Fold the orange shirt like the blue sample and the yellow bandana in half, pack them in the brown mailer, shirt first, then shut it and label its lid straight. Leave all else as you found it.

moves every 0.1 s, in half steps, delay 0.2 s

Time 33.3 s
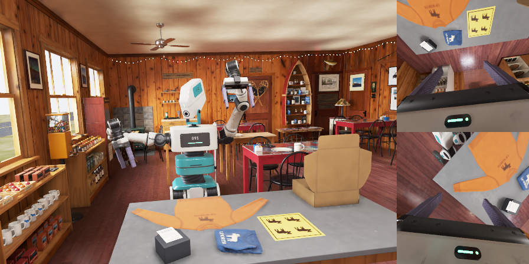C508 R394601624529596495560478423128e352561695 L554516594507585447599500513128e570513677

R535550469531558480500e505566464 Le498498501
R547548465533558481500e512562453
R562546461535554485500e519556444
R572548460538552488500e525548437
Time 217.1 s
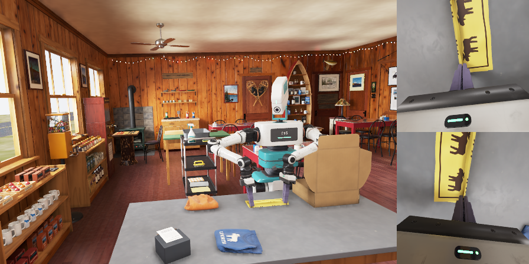C508 R574666626515599492513490401002e522586692 L626666632487598488488510599002e701581669

hold
hold
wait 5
R502502493494500500500 L501500491493500498500
R502502482485500499500 L503502480486500497500
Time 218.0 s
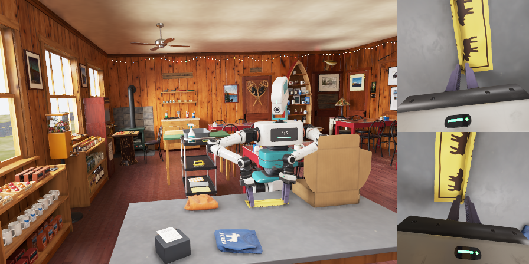C508 R574666626515598492513490401016e522585692 L626666632487598488488510599016e702581669

R501502474478500498500 L504500471478500498500
R503498469473500495500 L505498468473500495500
R506488470473500495500 L504488471475500497500
R503476475478500498500 L502476476480500497500
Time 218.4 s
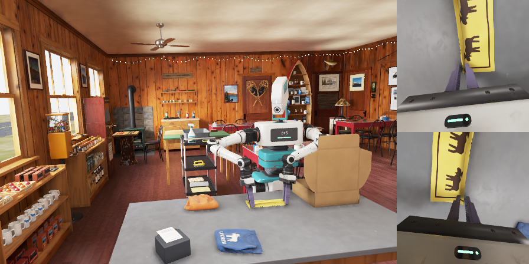C508 R575667622516597482512480403016e521585694 L626666629489597478488520597016e701579669

R503466486487498499500 L504468483487500499500
R502462493493500498500 L503462492493500498500
R501466497 L501466497496500500500
R499476498498500501500 L499476498
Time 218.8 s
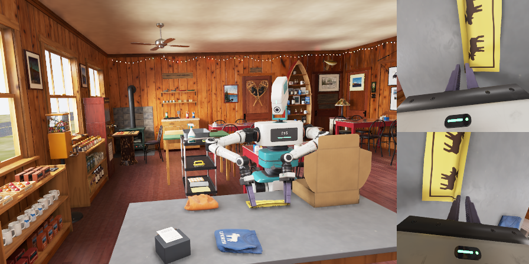C508 R575662617518593467512464407016e519584698 L627662623491593463488535593016e701575669

R499488498 L500490500
hold
L500500500
hold
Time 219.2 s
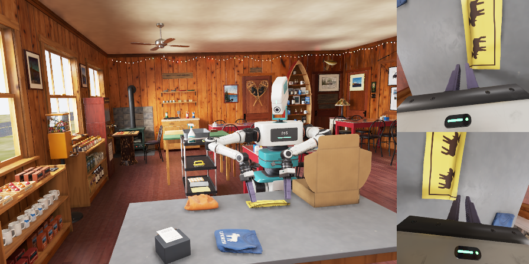C508 R576656616518592465512463408016e518583699 L627656623491592462488537592016e702571669

R498500501500500500540 L500498500
R490494502502500499540 L501496502
R481486505506500500540 L502492506502500499500
R469478508509500501540 L502486510
R456470508511500502540 L503482514504500500500
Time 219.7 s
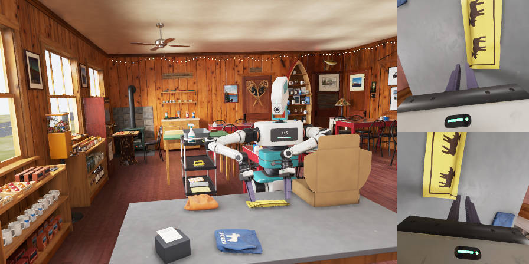C508 R574655617518592466512464408016e518582700 L627656623491592462488537592016e702571669

R444464511515500501538 L505478518507500502500
R438460513518500502500 L505474519
R437458515518500502500 L505472519504500500500
R437458513516500503500 L505474519506498500500
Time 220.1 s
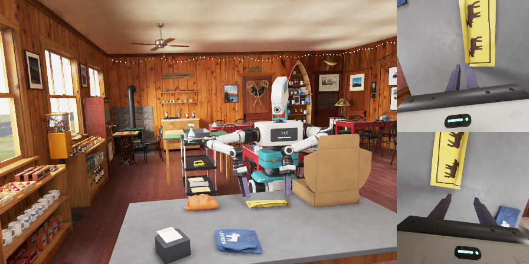C508 R563648619518595475512473405070e517580702 L628651627490593465488534593016e704569669

R431466511516500503500 L505474519506500500500
R427476506514500503500 L505472519507500502500
R424488503510500505500 L505474519507500502500
R423496501507500506500 L505474518506500500500
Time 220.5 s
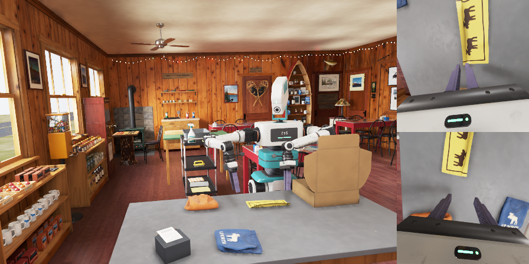C508 R549640622516598487513485402070e516578702 L629645631490594469488530595016e707565669

R421500500507502506500 L505474519506500500500
R420500498507502506500 L505472519506500500500e508478503
R420500498506500504500 L507474519506500500500
R421502500506500504500 L505474519506500500500
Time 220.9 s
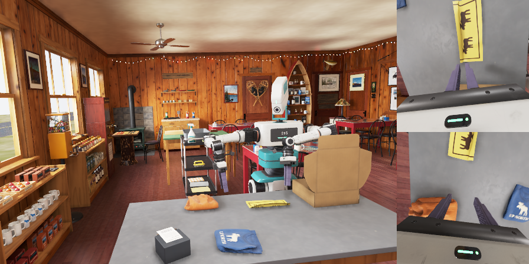C508 R531639622513599493513492401070e517578702 L631639635489596473488525596016e710562669

R421502500505500507500 L505474519507500502500
R423500499505500507500 L505474519507500502500
R431500498506500504500 L506476517
R441500497504500505500e513494472 L504478516504500500500
